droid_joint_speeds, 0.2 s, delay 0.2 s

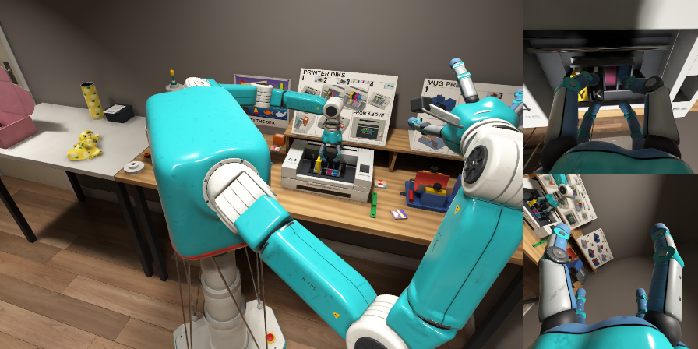R joints 33 66 43 107 -64 85 -122, 361 -399 1455, 61 79 -10, 74 -53 41, 126, tips 0 -73 123, 72 0 123, 0 72 123, -72 0 123. L joints 64 41 -60 74 -104 83 49, 551 221 957, 4 -7 -100, 99 12 3, 46, tips 0 28 123, 30 0 125, 0 -32 125, -27 0 123. Torso joints 546. Base. Camera -93 -723 1665, 27 77 -58, 94 -35 -1

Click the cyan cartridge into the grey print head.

[0.00, 0.00, -0.01, 0.00, 0.00, -0.01, 0.00, 0.00, 0.000, 0.000, 0.000, 0.000, 0.000, 0.000, 0.000, 0.000, 0.000, 0.000, 0.000, 0.000, 0.16, 0.32, 0.13, 0.65, -0.14, 0.09, 0.65, 0.54, 0.000, 0.000, 0.000, -0.039, 0.000, -0.006, 0.000, 0.018, -0.002, 0.000, 0.000, 0.000, 0.001, 0.000, 0.000, 0.00]
